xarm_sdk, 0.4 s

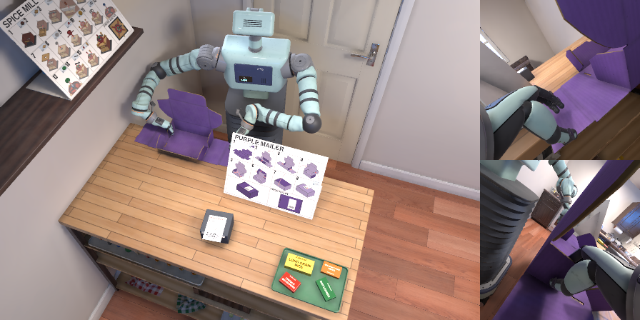R 326 -398 916, -11 22 -97, 33 93 18, 0, tips 13 32 103, 22 41 105, 4 44 105. L 365 -60 914, 4 -30 -95, -96 26 -12, 42, tips 13 -12 105, 18 -67 105, 3 -67 105. Base. Camera 1622 237 2446, -60 -13 -79, -17 98 -3
right.set_servo_cartesian([326.3, -398.3, 916.4, 169.8, -10.0, 162.5])
right.set_gripper_position(0)
right.move_thumb(12.7, 31.8, 103.5)
right.move_index(21.9, 40.7, 105.1)
right.move_middle(3.7, 44.5, 105.2)
left.set_servo_cartesian([364.6, -59.9, 914.1, -172.6, -15.8, -107.4])
left.set_gripper_position(441)
left.move_thumb(12.8, -12.4, 104.6)
left.move_index(17.8, -66.7, 105.2)
left.move_middle(3.4, -67.0, 105.3)
base.move(0.0, 0.0, 0.0)

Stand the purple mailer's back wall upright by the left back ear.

right.set_servo_cartesian([325.1, -397.6, 913.9, 169.7, -9.9, 162.6])
right.move_thumb(16.9, 42.7, 100.5)
right.move_index(16.9, 30.8, 100.5)
right.move_middle(3.1, 41.7, 103.6)
left.set_servo_cartesian([382.0, -62.5, 903.1, -173.0, -15.8, -109.3])
left.move_thumb(13.0, -12.4, 104.6)
left.move_index(17.8, -66.8, 105.2)
left.move_middle(3.4, -67.0, 105.4)
